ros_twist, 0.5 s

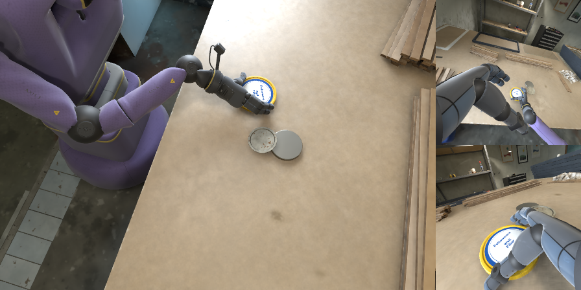R 683 -37 11, 59 54 -60, 71 -70 6, 83, tips 18 -26 96, 26 105 100, 7 105 100. L 467 126 390, 8 -78 -63, -93 -28 23, 83, tips 17 11 104, 26 -92 107, 7 -92 107. Camera 710 -523 776, -11 37 -92, 96 27 0

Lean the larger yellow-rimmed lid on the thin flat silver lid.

right_twist: {linear: {x: 0.000, y: 0.000, z: 0.000}, angular: {x: 0.00, y: 0.00, z: 0.00}}
right_gripper: {position: 0.083}
right_thumb: {thumb_x: -0.001, thumb_y: -0.003, thumb_z: -0.005}
right_index: {index_x: 0.000, index_y: -0.004, index_z: -0.005}
right_middle: {middle_x: 0.000, middle_y: -0.017, middle_z: 0.008}
left_twist: {linear: {x: 0.000, y: 0.000, z: 0.000}, angular: {x: 0.00, y: 0.00, z: 0.00}}
left_gripper: {position: 0.083}
left_thumb: {thumb_x: 0.000, thumb_y: 0.000, thumb_z: 0.000}
left_index: {index_x: 0.000, index_y: 0.000, index_z: 0.000}
left_middle: {middle_x: 0.000, middle_y: 0.000, middle_z: 0.000}
